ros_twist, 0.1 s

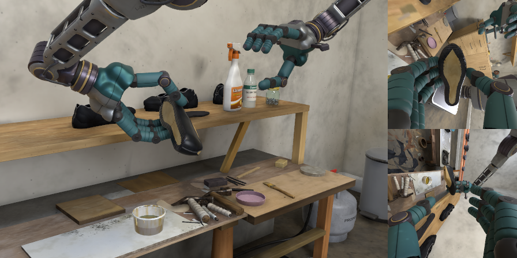R 688 -82 485, 0 92 -39, -7 39 92, 101, tips 0 -66 232, 37 64 234, 0 64 234, -37 64 234. L 735 243 353, -26 -87 -43, -46 -28 84, 76, tips 0 53 231, 37 -48 234, 0 -51 234, -37 -39 235. Camera -190 922 587, 75 -62 -23, -64 -77 3

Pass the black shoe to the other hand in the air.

right_twist: {linear: {x: -0.040, y: 0.056, z: -0.001}, angular: {x: 0.53, y: -0.03, z: 0.01}}
right_gripper: {position: 0.102}
right_thumb: {thumb_x: 0.000, thumb_y: 0.000, thumb_z: 0.000}
right_index: {index_x: 0.000, index_y: 0.000, index_z: 0.000}
right_middle: {middle_x: 0.000, middle_y: 0.000, middle_z: 0.000}
right_ring: {ring_x: 0.000, ring_y: 0.000, ring_z: 0.000}
left_twist: {linear: {x: -0.010, y: -0.116, z: 0.115}, angular: {x: -0.50, y: 0.35, z: 0.30}}
left_gripper: {position: 0.061}
left_thumb: {thumb_x: 0.000, thumb_y: 0.000, thumb_z: 0.000}
left_index: {index_x: 0.000, index_y: 0.000, index_z: 0.000}
left_middle: {middle_x: 0.000, middle_y: 0.000, middle_z: 0.000}
left_ring: {ring_x: 0.000, ring_y: 0.000, ring_z: 0.000}
